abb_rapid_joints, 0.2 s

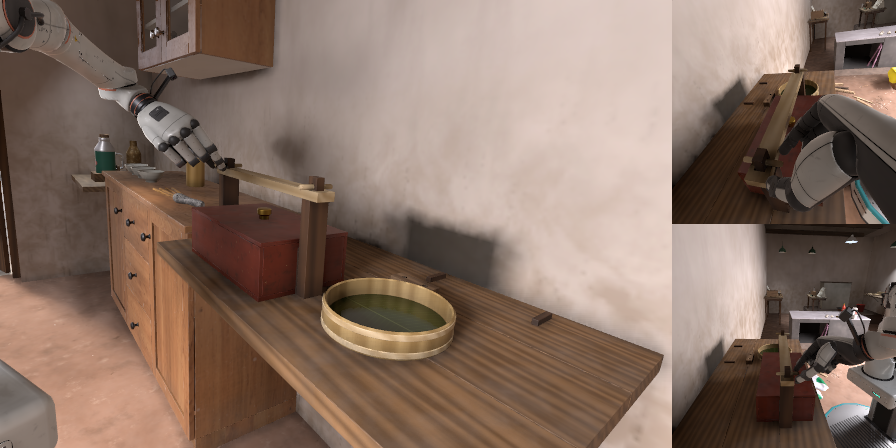R joints -36 31 71 -92 120 127, 688 165 219, 62 -28 -73, -41 -91 0, 22, tips 21 35 176, 21 95 178, 9 60 96, -14 58 86, -31 56 78. Torso joints 369. Base. Camera -16 -585 307, 85 47 -22, 50 -86 8
MoveAbsJ [-35.6,30.9,70.9,-92.1,119.8,126.5], vmax, fine, tool0;
g_MoveTo 21.8;
Set_thumb [20.7,34.8,176.1];
Set_index [21.4,95.4,178.3];
Set_middle [9.4,60.4,96.1];
Set_ring [-14.5,58.2,85.9];
Set_little [-30.8,56.2,78.1];
Set_torso [368.5];
Set_base [0.0,0.0,0.0];

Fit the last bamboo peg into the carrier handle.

MoveAbsJ [-35.6,30.9,70.8,-92.1,119.8,126.5], vmax, fine, tool0;
g_MoveTo 32.7;
Set_thumb [21.7,26.8,176.1];
Set_index [20.8,99.5,178.1];
Set_middle [9.4,60.4,100.1];
Set_ring [-14.7,57.3,90.4];
Set_little [-30.1,56.6,81.4];
Set_base [-0.1,-0.1,0.0];
